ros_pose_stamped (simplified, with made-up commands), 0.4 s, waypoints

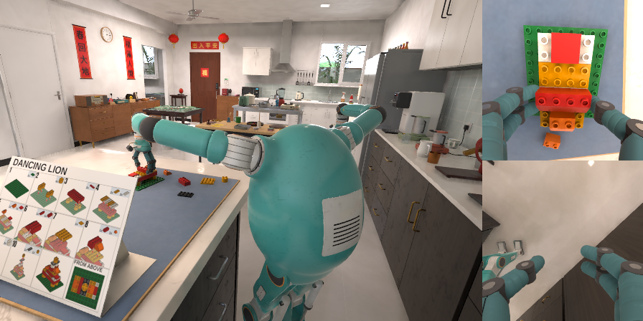R 360 -662 118, -2 -1 -100, -4 -100 1, 45, tips 0 -32 146, 12 30 146, -12 31 147. L 577 437 76, -1 0 -100, 86 51 0, 57, tips 0 38 145, 12 -36 146, -12 -36 146. Base. Camera -629 620 502, 82 -49 -31, -50 -86 4
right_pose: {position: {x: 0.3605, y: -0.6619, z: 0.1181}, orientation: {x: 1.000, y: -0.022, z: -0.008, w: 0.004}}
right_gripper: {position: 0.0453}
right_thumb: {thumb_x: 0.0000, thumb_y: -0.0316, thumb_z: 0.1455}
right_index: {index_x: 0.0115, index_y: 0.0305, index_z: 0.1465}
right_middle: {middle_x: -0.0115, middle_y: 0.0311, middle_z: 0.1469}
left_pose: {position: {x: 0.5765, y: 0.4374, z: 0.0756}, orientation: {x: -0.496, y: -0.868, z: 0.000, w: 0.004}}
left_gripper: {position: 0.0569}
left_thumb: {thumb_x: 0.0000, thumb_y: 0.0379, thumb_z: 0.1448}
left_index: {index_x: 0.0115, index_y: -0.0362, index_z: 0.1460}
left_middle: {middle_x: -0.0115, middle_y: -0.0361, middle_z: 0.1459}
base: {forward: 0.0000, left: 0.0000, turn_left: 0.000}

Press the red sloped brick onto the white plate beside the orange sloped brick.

right_pose: {position: {x: 0.3624, y: -0.6609, z: 0.1205}, orientation: {x: 1.000, y: -0.022, z: -0.007, w: 0.004}}
right_gripper: {position: 0.0449}
right_thumb: {thumb_x: 0.0000, thumb_y: -0.0315, thumb_z: 0.1456}
right_index: {index_x: 0.0115, index_y: 0.0301, index_z: 0.1464}
right_middle: {middle_x: -0.0115, middle_y: 0.0314, middle_z: 0.1467}
left_pose: {position: {x: 0.5764, y: 0.4375, z: 0.0722}, orientation: {x: -0.497, y: -0.868, z: 0.001, w: 0.008}}
left_gripper: {position: 0.0422}
left_thumb: {thumb_x: 0.0000, thumb_y: 0.0054, thumb_z: 0.1354}
left_index: {index_x: 0.0115, index_y: -0.0108, index_z: 0.1406}
left_middle: {middle_x: -0.0115, middle_y: -0.0097, middle_z: 0.1403}
